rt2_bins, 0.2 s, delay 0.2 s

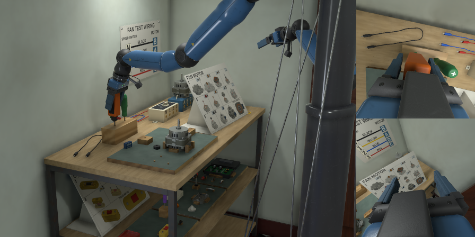R 496 -214 403, 91 0 -42, -1 -100 0, 94. L 651 506 167, 25 18 -95, 58 -81 0, 66. Base. Camera -1265 1230 713, 84 -46 -29, -48 -88 0

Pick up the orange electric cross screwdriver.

0 128 128 128 128 128 128 0 128 128 128 128 128 128 185 128 128 128
